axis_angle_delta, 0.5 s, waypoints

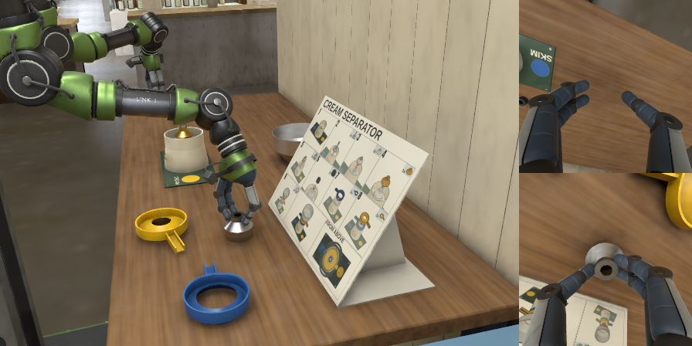R 471 -290 52, -4 5 -100, -50 86 6, 25, tips 0 -22 145, 12 20 146, -12 21 146. L 392 478 163, 0 0 -100, -19 98 0, 46, tips 0 32 145, 12 -31 147, -12 -31 147. Base. Camera 245 -1206 545, 27 88 -39, 95 -31 -4

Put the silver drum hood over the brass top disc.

right position: -0.4 5.8 5.4; rotation: -0.03 -0.04 1.00 5.7; gripper: 0.9; thumb: 0.0 0.9 -0.3; index: 0.0 -0.8 -0.2; middle: 0.0 -0.7 -0.2
left position: 0.0 0.0 0.0; rotation: 0.97 -0.14 -0.17 0.2; gripper: 4.5; thumb: 0.0 0.0 0.0; index: 0.0 0.0 0.0; middle: 0.0 0.0 0.0
base: -0.1 0.0 0.0
